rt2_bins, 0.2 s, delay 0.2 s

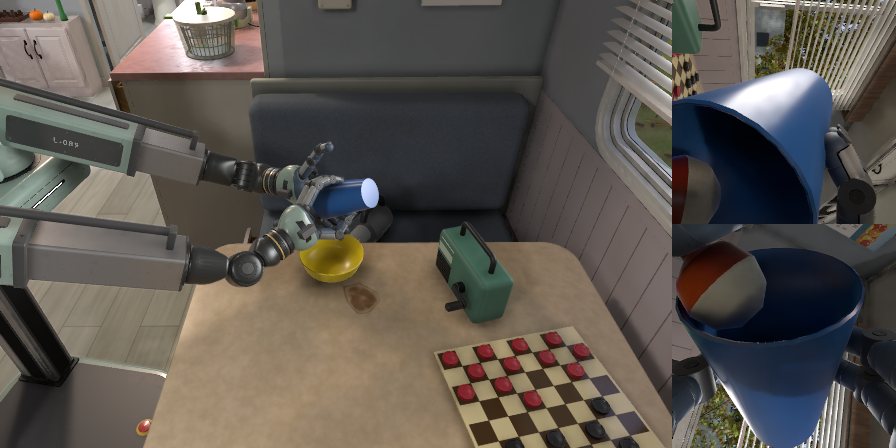R 729 248 222, 60 78 16, -44 16 88, 59, tips 0 -42 145, 12 35 147, -12 34 146. L 728 252 227, 93 -34 14, -13 5 99, 126, tips 0 101 126, 12 -103 129, -12 -102 129. Camera 845 -494 760, -13 77 -63, 99 16 -1

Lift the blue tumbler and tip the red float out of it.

0 141 123 132 130 137 128 165 128 128 128 128 128 128 128 128 128 127 128 129 127 126 128 0 128 125 131 128 130 130 128 130 129
